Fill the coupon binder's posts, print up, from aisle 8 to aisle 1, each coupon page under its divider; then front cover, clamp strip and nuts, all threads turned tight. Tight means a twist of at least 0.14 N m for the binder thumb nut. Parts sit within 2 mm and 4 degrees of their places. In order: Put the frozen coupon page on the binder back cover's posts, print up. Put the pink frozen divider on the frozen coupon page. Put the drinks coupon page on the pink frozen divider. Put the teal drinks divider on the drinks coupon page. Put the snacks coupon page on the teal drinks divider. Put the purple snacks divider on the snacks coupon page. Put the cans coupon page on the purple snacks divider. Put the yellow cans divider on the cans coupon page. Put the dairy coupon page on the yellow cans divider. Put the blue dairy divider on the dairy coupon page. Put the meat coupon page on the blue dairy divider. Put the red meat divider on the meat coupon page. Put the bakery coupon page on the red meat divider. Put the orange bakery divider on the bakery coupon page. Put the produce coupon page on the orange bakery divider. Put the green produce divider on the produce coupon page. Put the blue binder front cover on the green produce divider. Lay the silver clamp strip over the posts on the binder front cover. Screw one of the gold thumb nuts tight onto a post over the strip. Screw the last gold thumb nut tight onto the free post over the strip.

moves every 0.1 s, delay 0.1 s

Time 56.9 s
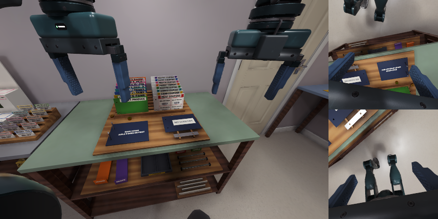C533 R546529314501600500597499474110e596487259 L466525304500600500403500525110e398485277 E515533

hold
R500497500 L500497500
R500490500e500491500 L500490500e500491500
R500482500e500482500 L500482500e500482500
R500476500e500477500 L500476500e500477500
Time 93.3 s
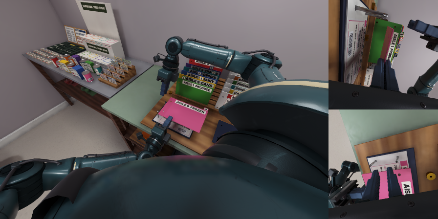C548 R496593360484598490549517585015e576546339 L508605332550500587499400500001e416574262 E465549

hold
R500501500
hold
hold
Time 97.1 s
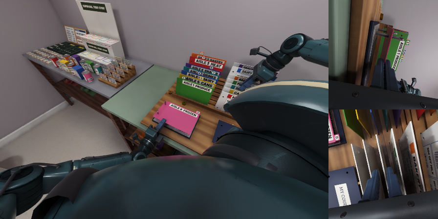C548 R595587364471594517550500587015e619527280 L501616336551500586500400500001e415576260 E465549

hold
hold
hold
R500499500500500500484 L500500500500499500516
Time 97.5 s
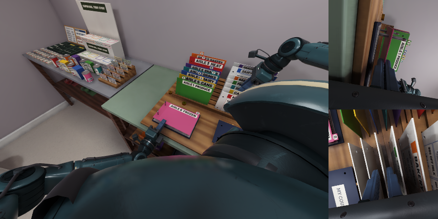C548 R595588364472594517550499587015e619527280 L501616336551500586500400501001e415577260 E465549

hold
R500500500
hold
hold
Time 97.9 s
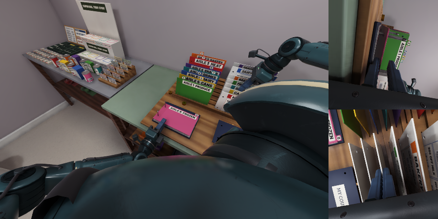C548 R595588364472594517550499587001e619527280 L501616336550500587500400501018e416577260 E465549

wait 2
R500499500
R500494500 L500500499
R500485500 L501500497
R500473500 L502500493
R500460500 L505500488
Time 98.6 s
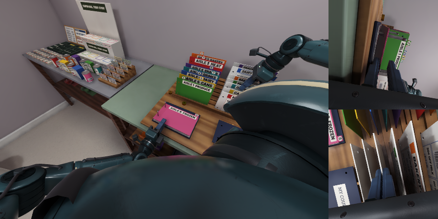C548 R595583364472594517550499587001e619526280 L501616335550500587500400501018e415577259 E465549

R500451500 L506499484
R500446500 L507499482
R499445501 L505497482502500499500e498503496
R498446501e497496515 L501491485505500497500
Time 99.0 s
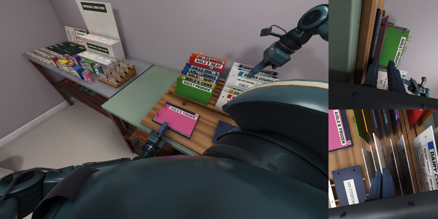C548 R595562364472594517550499587001e619523281 L504616328550500586500400500017e414579257 E465549

R491454499497500502500e496497519 L495483489509500495500
R480467497493500504500e495498522 L490476492513500493500
R466482495489500506500 L486470494516500491500
R455495494486500509500 L485468495516500490500
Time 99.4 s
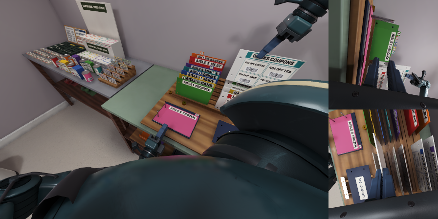C548 R589545364468594511550507586001e617522290 L501608324549483585492401486017e412580255 E465549

R448504492485500510500 L485468495516500490500e495497499
R447509491484500510500 L485469495516500491500
R448514489484500510500 L487474496515500492500
R449519489485500509500 L490482497510500494500
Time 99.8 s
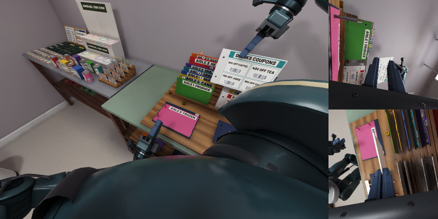C548 R567547360455589491548533582001e614525299 L494594322545458579478409464017e410579254 E465549

R449523488485500509500 L494489498506500497500
R449524488485500509500
R450523488485500509500
R450524488485500509500
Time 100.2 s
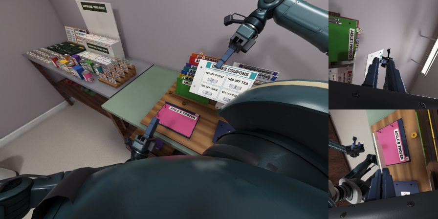C548 R546557355444578472542556572001e611527306 L492590321543450575475413457017e410579254 E465549

R450524489485500509500
R450523489486500509500
R450522489486500509500 L501500501
R452522490486500508500 L502499502
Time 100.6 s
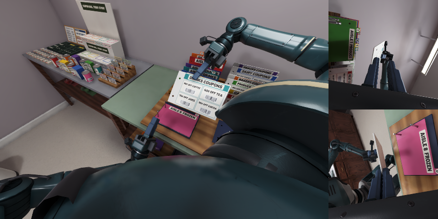C548 R521568349434560455532577555001e606533316 L492590321543450575475413457017e410579254 E465549

R459520492487500507500 L503496505
R469514494490500506500 L505493509
R482508496495500504500 L506493511
R492503498 L505494509
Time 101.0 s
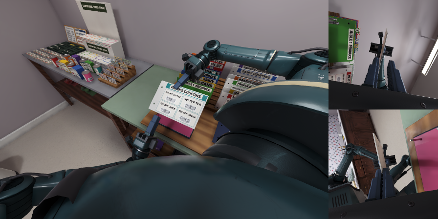C548 R508574346430548447525586544001e600539323 L494588324543450575475413457017e411578256 E465549

L503496506
hold
hold
hold
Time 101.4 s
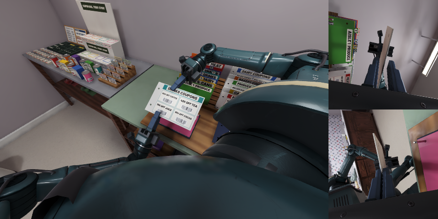C548 R507574346430547447525586544001e599539323 L495587326543450575475413457017e412578257 E465549

L500500500500500500482
hold
hold
hold
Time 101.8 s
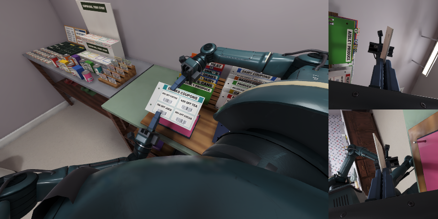C548 R507574346430547447525586544001e599539323 L495587326543450575475413457002e412578257 E465549

hold
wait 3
R500500500499500500514
hold
hold
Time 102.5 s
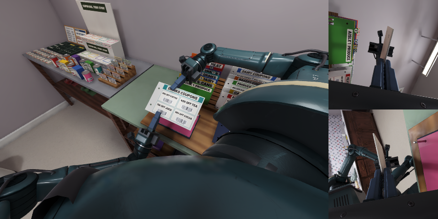C548 R507574346430547446525587543015e599539323 L495587326543450575475413457001e412578257 E465549

hold
R501499501
R502498504
R506492511
R513484522
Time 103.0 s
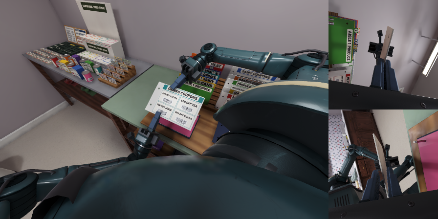C548 R508574347430547446525587543015e599539323 L495587326543450575475413457001e412578257 E465549

R515482527502500499500
R513487526504499496500
R506497519507497493500 L502504502498500501500e502497503
R498509510510496490500 L504510505495500503500
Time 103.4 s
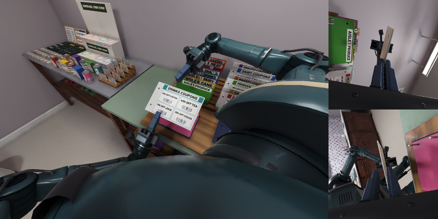C548 R514568358432551448528584546015e595540327 L495587326543450575475413457001e412577257 E465549

R494518504512495488500 L507516509491500505500
R492521502512495487500 L510522512487500507500
R490521501513495487500 L513525514485500508500
R488521501514496487500e490499508 L514526513484500509500e505497506
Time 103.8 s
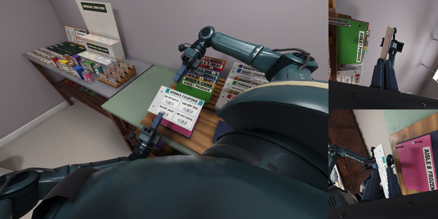C548 R510576360448573455538567564015e591542330 L499597331547469582484405473001e414578258 E465549

R486521500514497488500 L515522508484500509500e505495507
R484520500514498488500 L517516502484500509500e503494506
R484520499514499487500 L516510498487500507500e503495506
R484520499514499487500 L513506497490500505500
